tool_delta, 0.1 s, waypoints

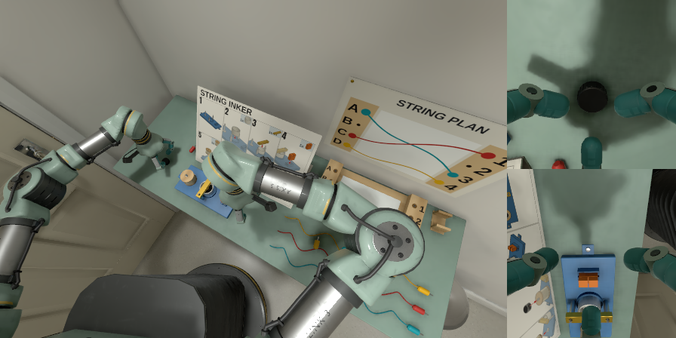R -77 610 179, 0 100 0, -87 0 -48, 62, tips 0 -39 147, 33 19 146, -34 20 146. L -417 759 407, 0 100 0, -97 0 24, 40, tips 0 28 133, 24 -14 132, -24 -14 132. Base. Camera 793, -7 91 42, 100 8 0

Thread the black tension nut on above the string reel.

R502499502500501500501t500500500i500500500m500500500 L500501500500499500501t500499499i500499500m499500500 B500499500
